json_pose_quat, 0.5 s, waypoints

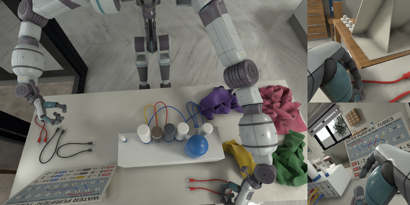R 475 -481 182, 9 90 -42, 99 -1 17, 11, tips 24 36 133, 26 81 135, 8 54 93. L 891 314 8, -7 -57 -82, -99 14 -1, 0, tips 25 -46 134, 28 -64 136, 9 -54 89. Base. Camera 806 22 970, -43 -3 -90, 4 100 -5
{"right": {"position": [0.475, -0.481, 0.182], "rotation": [0.321, -0.568, -0.624, -0.429], "gripper": 0.011, "thumb": [0.024, 0.036, 0.133], "index": [0.026, 0.081, 0.135], "middle": [0.008, 0.054, 0.093]}, "left": {"position": [0.891, 0.314, 0.008], "rotation": [0.227, 0.624, -0.720, 0.202], "gripper": 0.000, "thumb": [0.025, -0.046, 0.134], "index": [0.028, -0.064, 0.136], "middle": [0.009, -0.054, 0.089]}, "base": [0.000, 0.000, 0.000]}

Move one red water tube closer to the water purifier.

{"right": {"rotation": [0.319, -0.570, -0.625, -0.428], "thumb": [0.024, 0.035, 0.133], "index": [0.025, 0.081, 0.136]}, "left": {"position": [0.890, 0.314, 0.075], "rotation": [0.227, 0.624, -0.720, 0.203], "thumb": [0.027, -0.063, 0.125], "index": [0.032, -0.049, 0.125], "middle": [0.009, -0.054, 0.081]}}
